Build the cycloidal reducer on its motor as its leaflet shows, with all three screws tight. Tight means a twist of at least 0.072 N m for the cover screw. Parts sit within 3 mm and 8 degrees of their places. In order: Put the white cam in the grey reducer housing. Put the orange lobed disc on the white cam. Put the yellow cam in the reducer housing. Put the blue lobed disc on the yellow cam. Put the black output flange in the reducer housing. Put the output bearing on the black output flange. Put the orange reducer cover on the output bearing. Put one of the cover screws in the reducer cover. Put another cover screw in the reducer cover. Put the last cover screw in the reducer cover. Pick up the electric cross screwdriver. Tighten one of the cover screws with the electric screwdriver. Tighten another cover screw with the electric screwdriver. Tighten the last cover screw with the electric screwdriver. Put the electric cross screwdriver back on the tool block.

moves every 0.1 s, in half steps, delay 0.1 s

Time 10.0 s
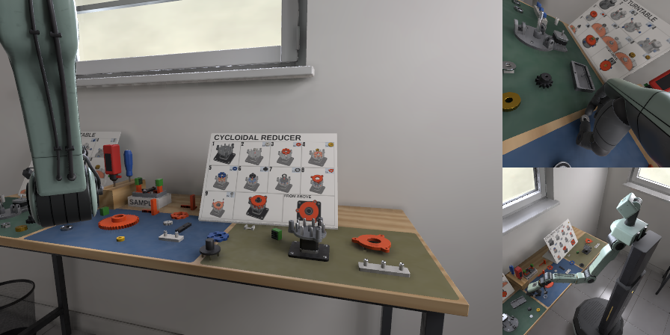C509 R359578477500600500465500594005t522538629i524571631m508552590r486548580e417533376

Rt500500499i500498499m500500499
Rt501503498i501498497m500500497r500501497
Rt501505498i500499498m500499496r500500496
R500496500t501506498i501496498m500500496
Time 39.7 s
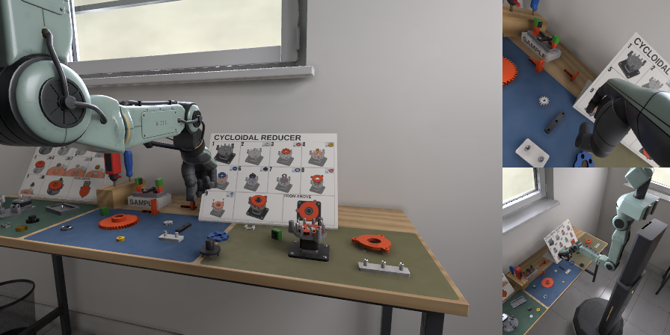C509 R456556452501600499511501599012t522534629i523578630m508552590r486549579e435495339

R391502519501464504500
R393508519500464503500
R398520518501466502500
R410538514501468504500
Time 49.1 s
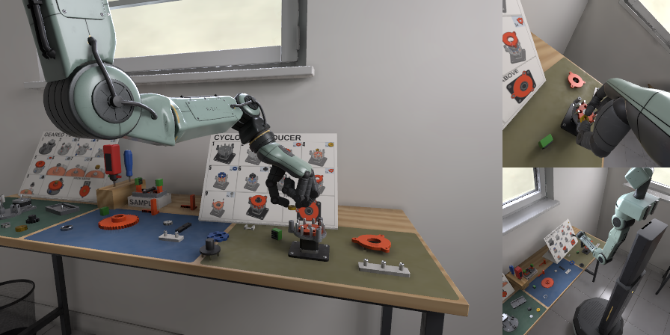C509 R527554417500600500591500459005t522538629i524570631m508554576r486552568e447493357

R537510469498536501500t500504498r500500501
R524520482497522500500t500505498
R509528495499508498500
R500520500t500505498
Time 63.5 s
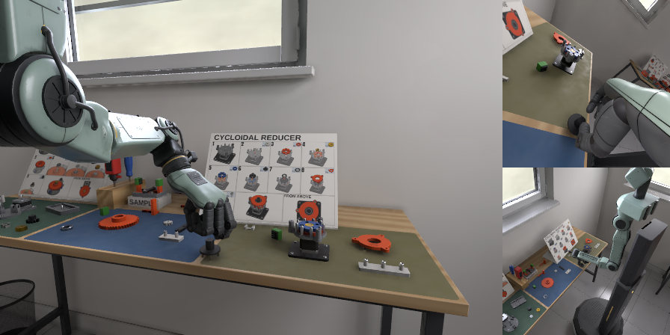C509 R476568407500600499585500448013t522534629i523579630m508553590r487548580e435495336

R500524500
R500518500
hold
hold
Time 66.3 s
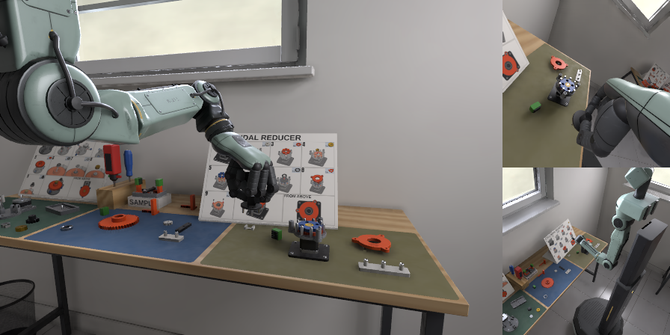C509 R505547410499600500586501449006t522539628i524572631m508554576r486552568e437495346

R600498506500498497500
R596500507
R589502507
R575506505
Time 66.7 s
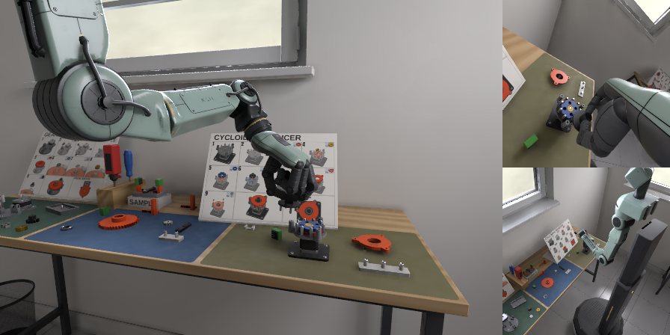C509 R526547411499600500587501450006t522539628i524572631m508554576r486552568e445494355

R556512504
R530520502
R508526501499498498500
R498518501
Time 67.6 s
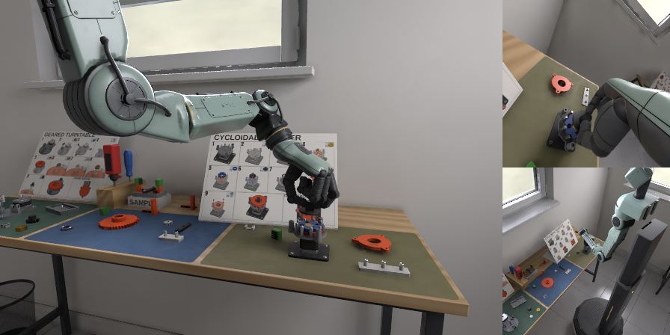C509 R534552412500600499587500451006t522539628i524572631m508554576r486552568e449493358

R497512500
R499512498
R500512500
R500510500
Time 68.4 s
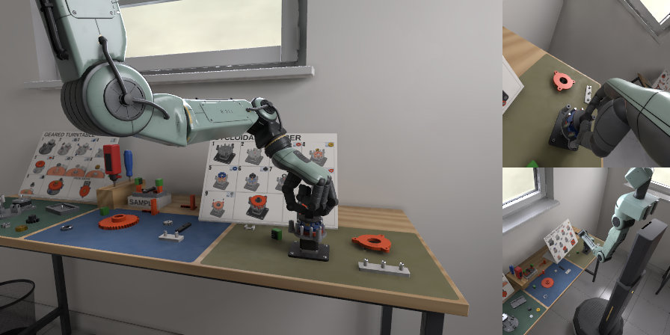C509 R534556412500600500588500453006t522539628i524572631m508554576r486552568e448493357

R502500499500464500500
R500500500502466499500
R500498500502480499500
hold
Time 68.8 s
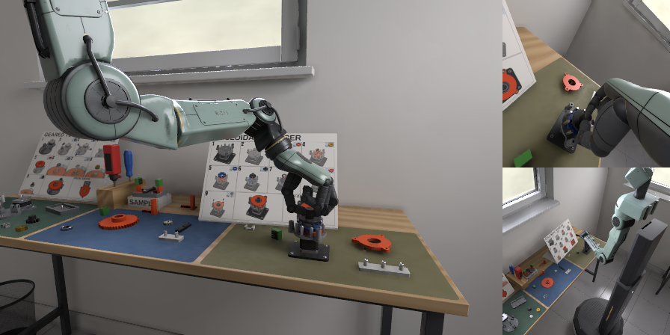C509 R534556412500600500597500475006t524538628i524572631m508554576r486552568e445494352

R500500500500498500500
hold
hold
R502502499
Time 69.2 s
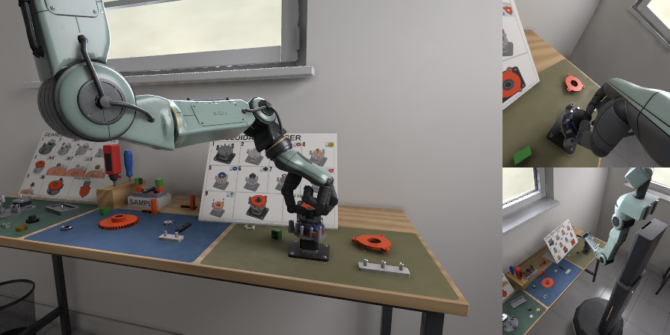C509 R534556412500600500597500476006t524538628i524572631m508554576r486552568e444494352

R504506499
R503508500500498500500
R500508500500496500500t499506498i502492496
R500508500500502500500
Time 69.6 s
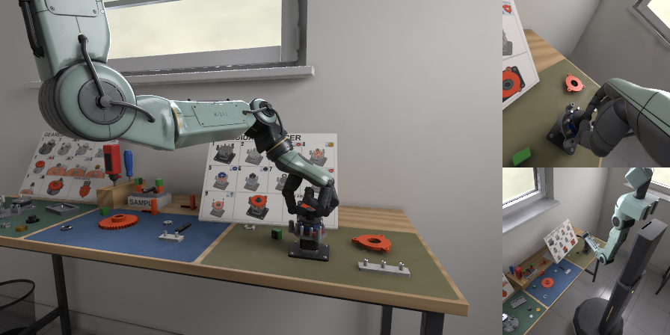C509 R534557412500600500597500477006t524538628i524572631m508554576r486552568e444494352

R502508499500510500500
R502506499500514500500
R500504500500518500500
R501504502500520500500
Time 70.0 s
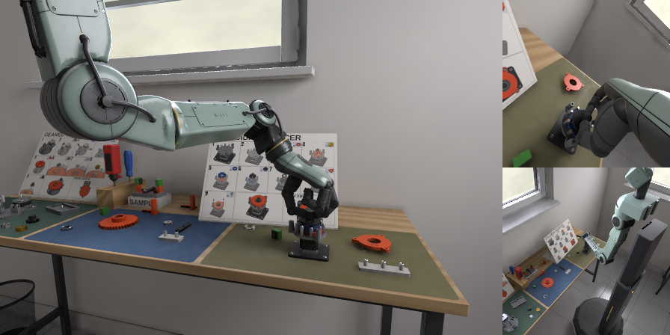C509 R534558411501600500595499469006t523538628i525571630m508554576r486552568e446494354

R501504502498520501500
R500504500498514501500
hold
hold
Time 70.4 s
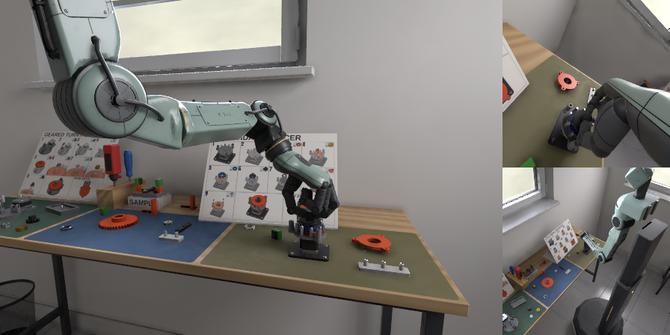C509 R534558411501600500591499458006t522538628i525571630m508554576r486552568e447493356

R500504500500508500500
R500504500500516500500
R501504502498520501500
R501504502500522503500
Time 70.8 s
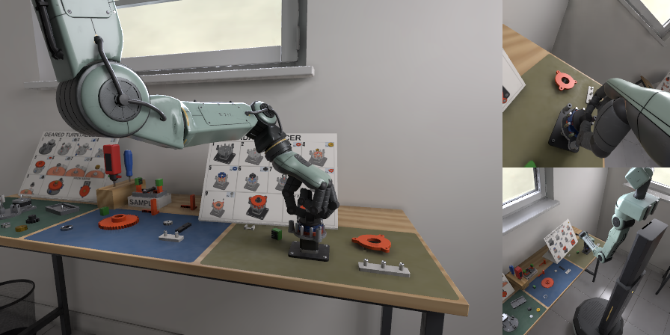C509 R534558411501600500587499451006t522538628i525571630m508554576r486552568e449493359

R498504501501522502500
R498502501500520500500
R500502500498514501500
hold
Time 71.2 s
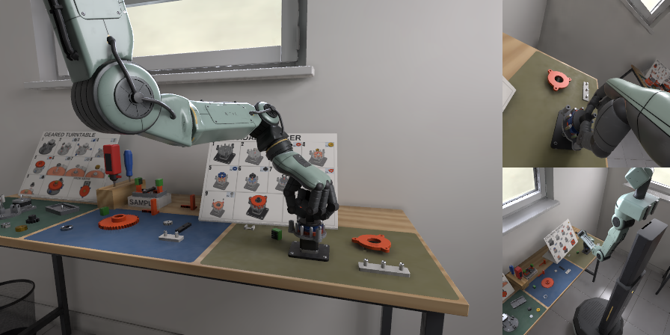C509 R534558412501600500579500438006t522538629i525571630m508554576r486552568e452492362

hold
hold
R497502500500494500500
R496504501500490500500
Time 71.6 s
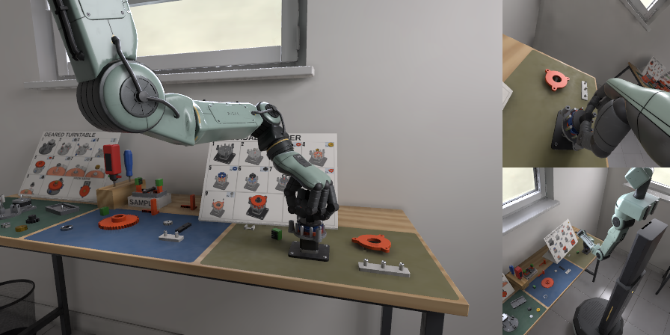C509 R534558412500600500578500438006t522538629i525571630m508554576r486552568e452492362

R498504501500492500500
hold
hold
hold
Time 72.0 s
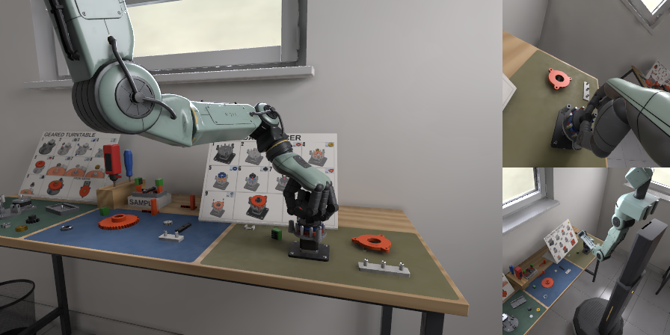C509 R534559412500600500581500442006t522537629i525571630m508554576r486552568e451492361

Rt501504499i500497499
Rt499500500i500499500
Rt500499500i500501500
hold
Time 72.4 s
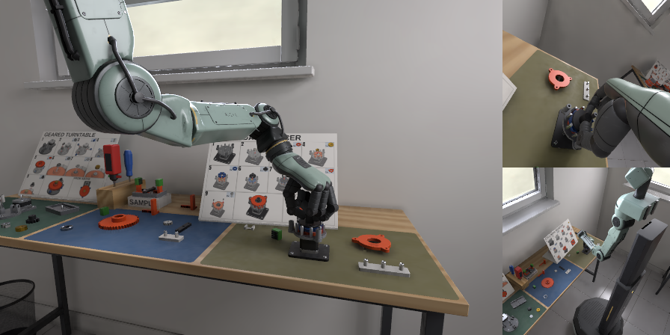C509 R534559412500600500581500442008t522536629i525572631m508554576r486552568e451492361

Rt500499499i500501499
Rt500498500i500501500
Rt500496500i500504500
hold
Rt500499500i500502500
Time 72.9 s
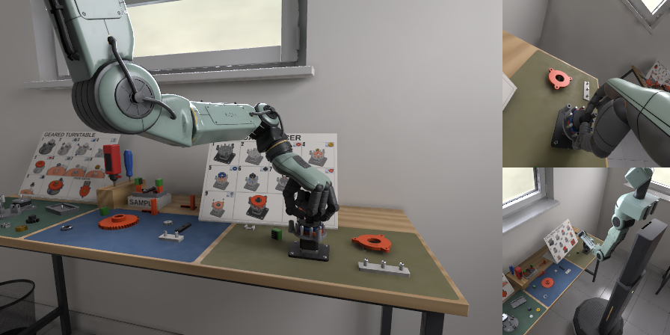C509 R534559412500600500581500442013t522533629i525575630m508554576r486552568e451492361

Rt500502500i499502500m500499506r500498505
R500496500m500498509r501497508
R500488500m500498509r501497508
R500476500t501501500m500500507r500499506
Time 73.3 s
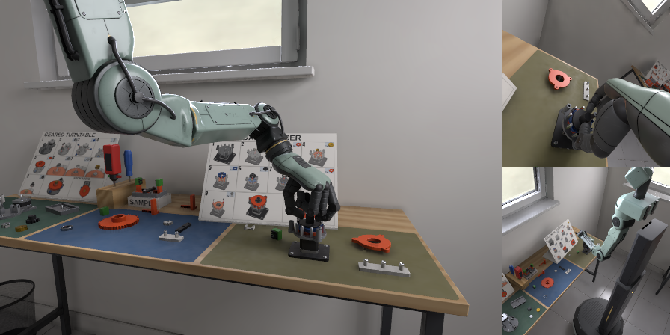C509 R534558412500600500581500442012t522534629i524578630m508553583r486549574e451492361

R499462498r500500504
R499464498m500500503r500500503
R500482500
hold
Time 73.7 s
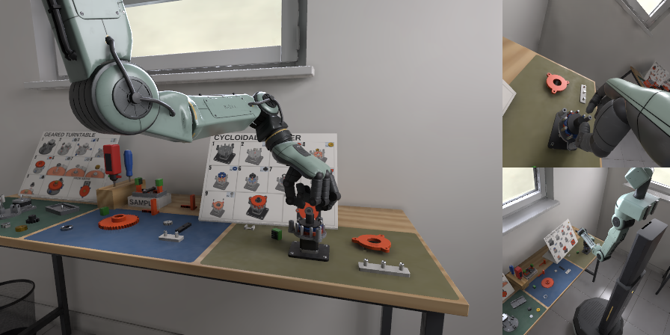C509 R534552412500600500581500442012t522535629i524578630m508552589r487549579e450492360

hold
hold
R476496505500494500500t500496500i499504500
R450492513500486500500t500494500i499506500
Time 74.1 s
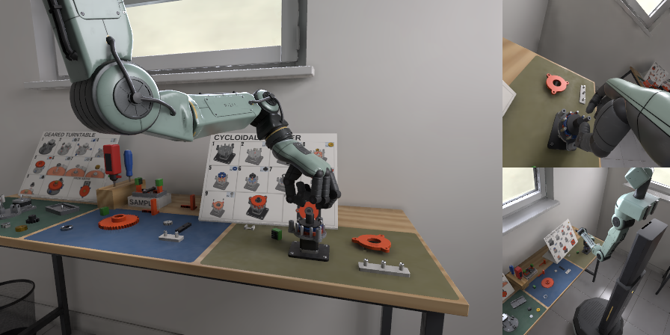C509 R533551412500600500582500442012t522535629i524578630m508552589r487549580e449493359

R423496519500480500500t500495500
R404502523500474500500
R397506526500470500500
R397506526501470502500
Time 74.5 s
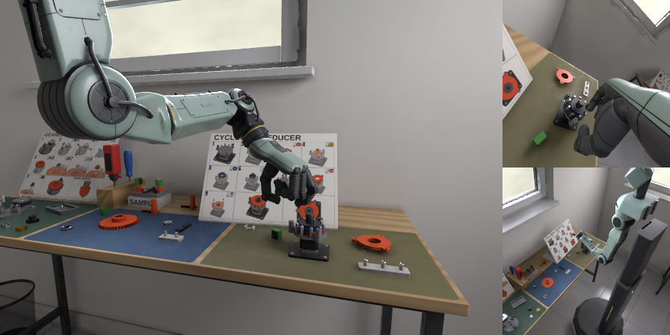C509 R515551416501600500590499457020t522529629i523584630m508552589r487549580e440495350

R397504526501472502500
R397504526500472503500
R394506526500470503500
R394506526500470503500
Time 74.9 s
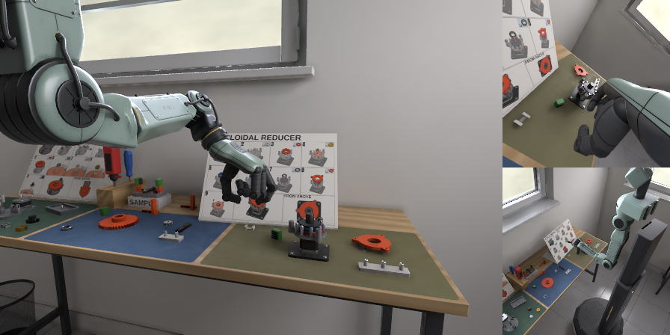C509 R492552422501600499597499478020t522529629i523584630m508552589r487549580e436495341

R395506528502470503500
R395506528501470504500
R395504528501472504500
R395504528501472504500
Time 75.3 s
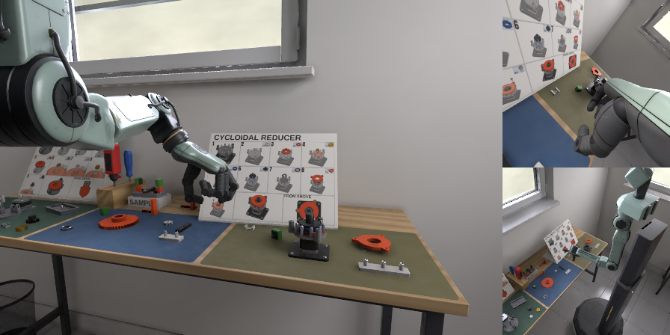C509 R469553427501600500600499500020t522529629i523584630m508552589r487549580e436495337

R395506528500470503500
R395506528500470503500
R394504529501470504500
R394504529501470504500
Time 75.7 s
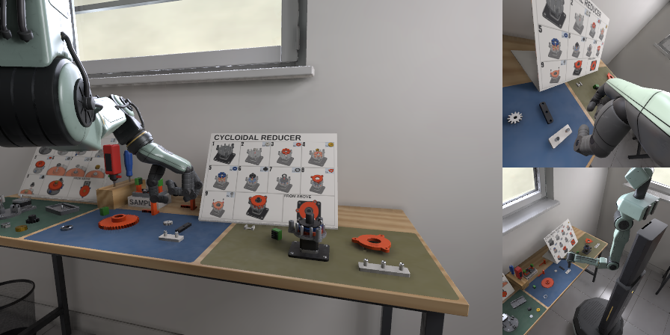C509 R446554433502600500598498522020t522529629i523584630m508552589r487549580e438495339

R394504529500470503500
R395506528500472503500
R394504529500472503500
R394504529498470504500
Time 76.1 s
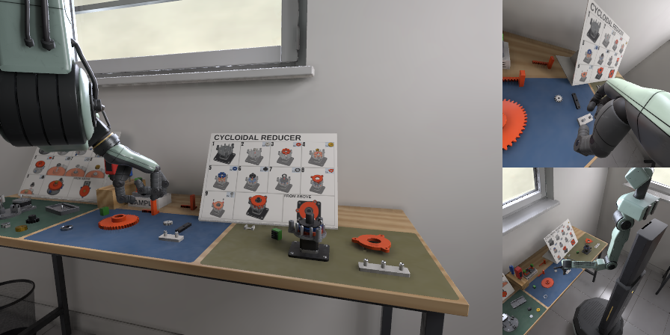C509 R423555439502600500590498543020t522529629i523584630m508552589r487549580e435495346

R394504529498470504500
R395504528500470503500
R394504526500470503500
R394506526500470503500
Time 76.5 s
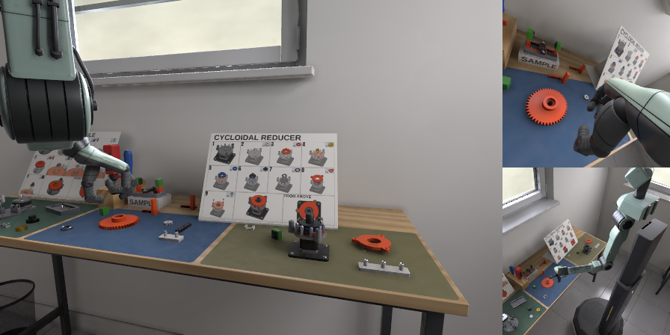C509 R400555444501600500578499562020t522529629i523584630m508552589r487549580e428494354

R395510528500472503500
R398518528500472503500
R408536525500472503500
R427552521500474503500
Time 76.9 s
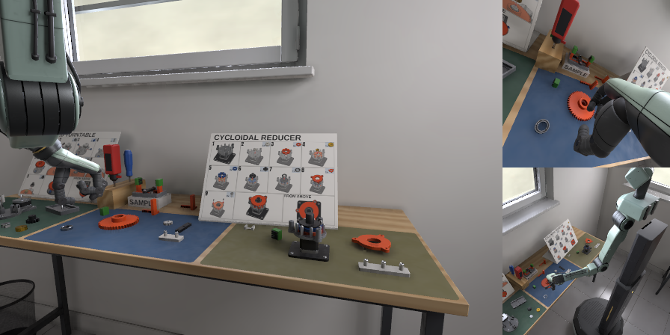C509 R377559450501600499563500577020t522529629i523584630m508552589r487549580e418491363

R459558512502480503500
R484554505502488503500
R497532500
R500508500500498503500
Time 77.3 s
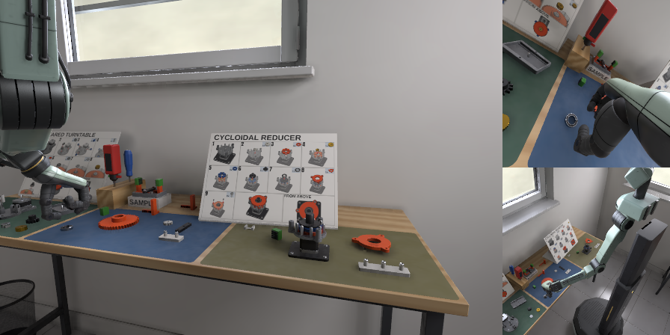C509 R369571452501600500553500585020t522529629i523584630m508552589r487549580e415490365

hold
R501500502
hold
hold
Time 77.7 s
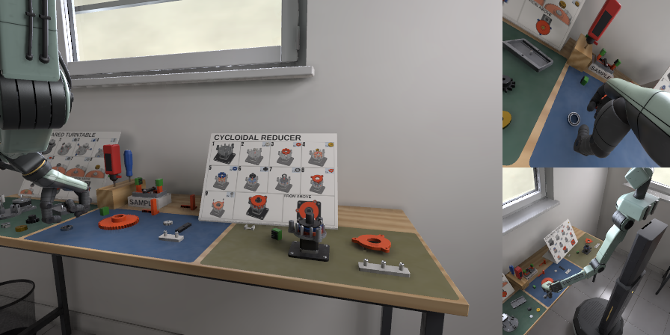C509 R369571452500600499552501585020t522529629i523584630m508552589r487549580e415490365

R489506509
R479514516502500499500
R483522513
R492528503
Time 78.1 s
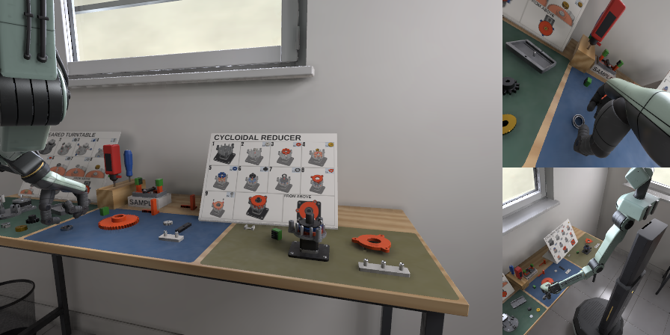C509 R366574454500600500552500585020t522529629i523584630m508552589r487549580e411488369

R499524498
R502516499
R500508500
R500504500
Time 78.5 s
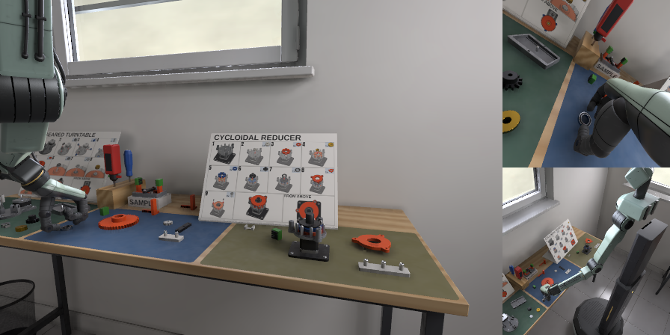C509 R366578454500600500552500585020t522529629i523584630m508552589r487549580e410488370

hold
hold
Rt500502500i500498500
Rt500505500i501495500
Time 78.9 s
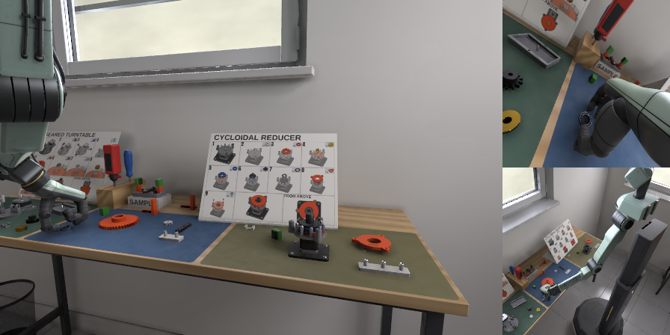C509 R366578454500600500552500585019t522529629i523584630m508552589r487549580e410488370

hold
Ri501495500
Ri500495500
Rt500497500i499500500
Rt500500499i500498499m500500499r500500499
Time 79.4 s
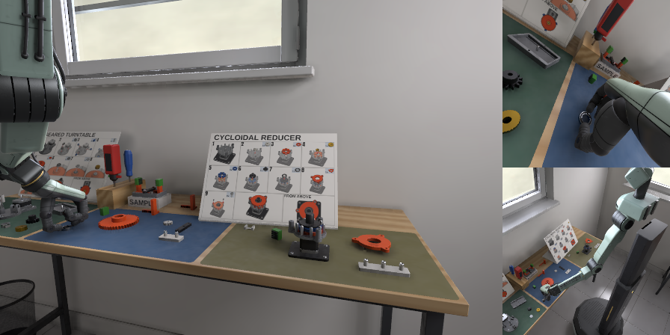C509 R366578454500600500552500585013t522533629i523578631m508552589r487549580e410488370

Rt500501498i500498498m500500497r500500497
Rt500504499i501495499m500500496r500500496
Ri501495499m500500496
R500498500t501505498m500500496r500500497
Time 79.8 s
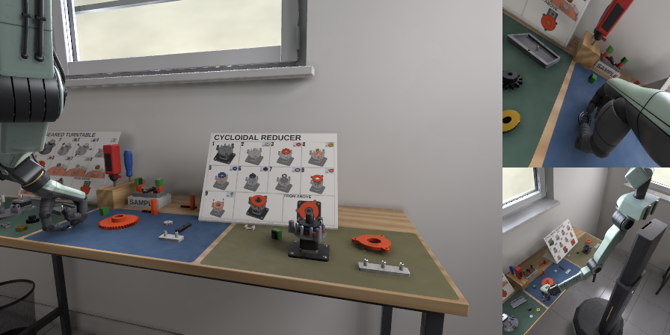C509 R366578454500600500552500585013t522533629i524577630m508552585r487549576e410488370

R500492500t501506498i501493498m500500496r500500497
R500484500m500500496r500500497
R500474500t500506498i501493497m500500496r500501497
R503464500
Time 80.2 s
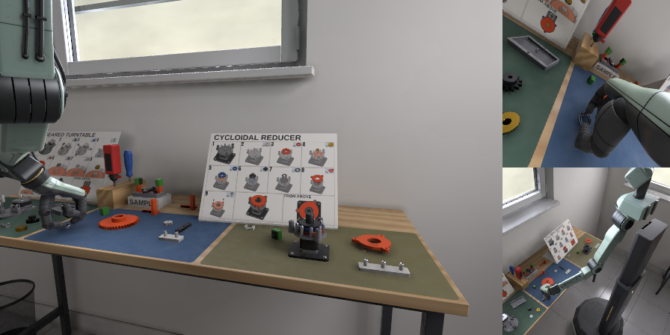C509 R366575454500600500552500585013t523533629i523577631m508552580r487549572e411488369

R510440503m500500497r500501497
R520420503
R544416504500498500500m500501498r500501497
R569426508
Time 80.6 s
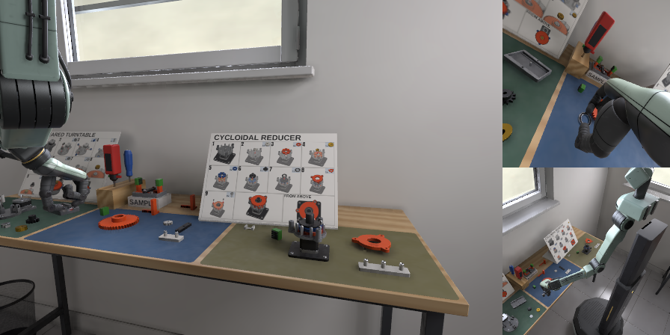C509 R371559455500600501552500585013t523533630i523577631m508553577r487550569e417491364

R586444510500498500500
R597458511500496500500
R604472511
R605482512499498498500
